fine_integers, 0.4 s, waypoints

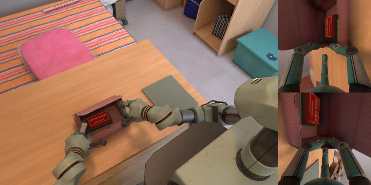R 510 0 111, 83 21 -52, 55 -50 67, 0, tips 0 -5 145, 6 4 146, -8 8 146. L 486 196 127, 69 -45 -57, -72 -35 -60, 32, tips 0 24 147, 21 -12 147, -21 -12 147. Base. Camera 28 287 943, 48 -37 -80, -59 -80 2
51011,-40,11056,20891,13561,13276,0,0,-487,14548,628,362,14609,-819,772,14551,48583,19571,12692,-20648,17180,-14011,3204,0,2439,14681,2058,-1158,14679,-2094,-1184,14693,0,0,0

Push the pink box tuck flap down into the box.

50986,130,10718,20937,13773,13182,568,0,843,13709,-1198,-665,13302,926,-530,13335,48347,22071,20689,-23167,18680,-13454,3240,0,2471,14686,2065,-1172,14675,-2089,-1173,14698,0,6,-2
